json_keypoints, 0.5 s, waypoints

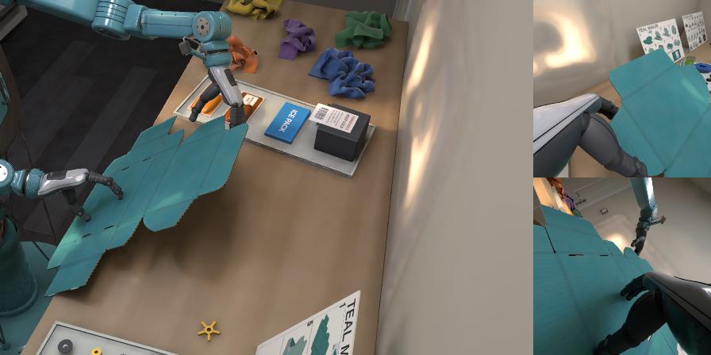R 411 -34 882, 66 0 -75, 68 42 60, 84, tips 14 -3 124, 21 95 125, 4 97 125. L 624 131 1034, -30 -43 -85, -94 30 17, 84, tips 15 3 124, 21 -96 125, 4 -96 126. Base. Camera 905 -796 1883, -11 69 -72, 97 23 7
{"right": {"points": [332.2, -34.3, 972.5, 375.5, -56.3, 851.1, 446.7, -12.3, 913.2], "thumb": [14.2, -3.1, 124.5], "index": [21.1, 95.2, 125.5], "middle": [3.7, 96.9, 125.5]}, "left": {"points": [659.2, 182.3, 1136.5, 575.0, 146.9, 1042.9, 672.3, 115.2, 1025.0], "thumb": [15.3, 2.9, 124.3], "index": [21.4, -95.9, 125.5], "middle": [4.4, -96.0, 125.7]}, "base": [0.0, 0.0, 0.000]}

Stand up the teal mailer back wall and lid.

{"right": {"points": [335.3, -35.5, 968.0, 380.4, -56.6, 848.2, 448.0, -14.9, 907.0], "thumb": [15.6, -0.3, 124.6], "index": [21.1, 93.6, 126.1], "middle": [4.2, 94.5, 125.2]}, "left": {"points": [661.3, 183.1, 1134.8, 577.2, 147.3, 1041.2, 674.5, 115.8, 1023.5], "thumb": [15.3, 2.8, 124.4], "index": [21.3, -96.1, 125.5], "middle": [4.4, -96.2, 125.7]}}
